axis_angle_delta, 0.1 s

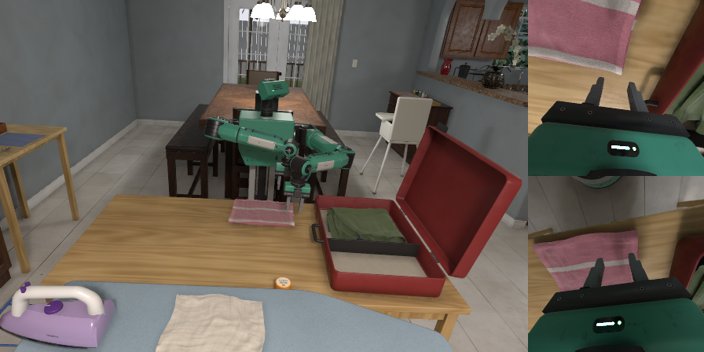R 537 93 911, 0 -5 -100, 0 100 -5, 46. L 721 124 896, 1 -5 -100, 2 100 -5, 45. Base. Camera 2038 -69 1633, -91 4 -41, 1 100 6

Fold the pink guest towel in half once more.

right position: 0.1 2.4 -1.0; rotation: -0.87 -0.48 -0.10 0.5
left position: 0.0 0.0 0.0
base: 0.0 0.0 0.0
